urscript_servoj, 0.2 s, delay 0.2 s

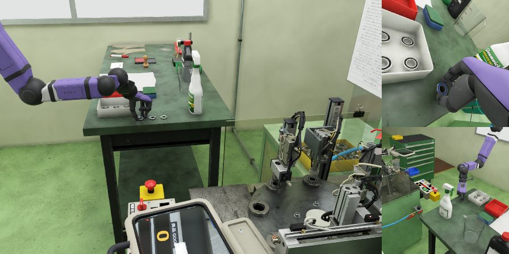R joints -19 18 84 -61 -61 15, 424 313 75, 1 -3 -100, 39 92 -2, 24, tips 15 28 121, 24 67 123, 6 68 122, -8 29 72, -17 31 63. Torso joints 400. Base. Camera 935 -851 668, -21 86 -46, 97 24 1
servoj([-0.3336, 0.3064, 1.4667, -1.0644, -1.0644, 0.2636])
rq_move(188)
set_thumb([0.015, 0.028, 0.121])
set_index([0.024, 0.067, 0.123])
set_middle([0.006, 0.068, 0.122])
set_ring([-0.008, 0.029, 0.072])
set_little([-0.017, 0.031, 0.063])
set_torso([0.400])
set_base([0.000, 0.000, 0.0000])

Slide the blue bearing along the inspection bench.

servoj([-0.2238, 0.3258, 1.4493, -1.2296, -1.0489, 0.2977])
rq_move(229)
set_thumb([0.015, 0.031, 0.121])
set_index([0.023, 0.064, 0.123])
set_ring([-0.008, 0.029, 0.071])
set_little([-0.016, 0.031, 0.064])
